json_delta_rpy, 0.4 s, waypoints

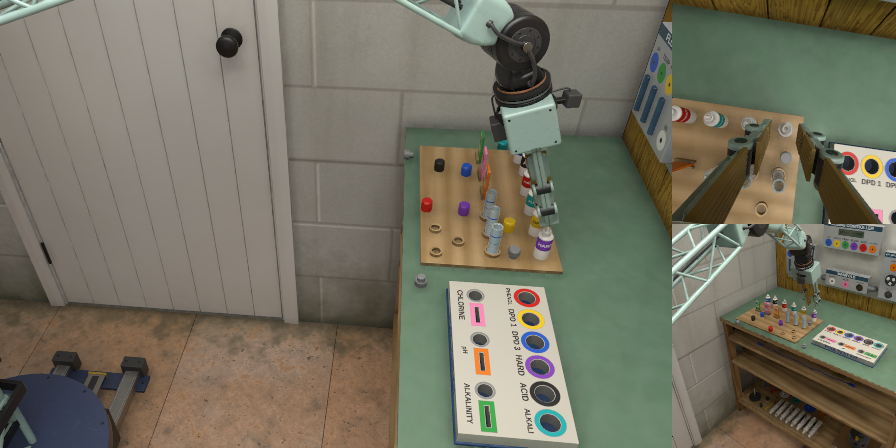R 1166 253 129, 34 0 -94, 2 -100 0, 40. Camera 887 -667 821, -9 76 -64, 99 11 0

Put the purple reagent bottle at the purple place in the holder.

{"arm": {"position": {"x": 8.3, "y": -4.7, "z": -57.7}, "rotation": {"roll": 0.5, "pitch": 0.1, "yaw": -0.5}}}
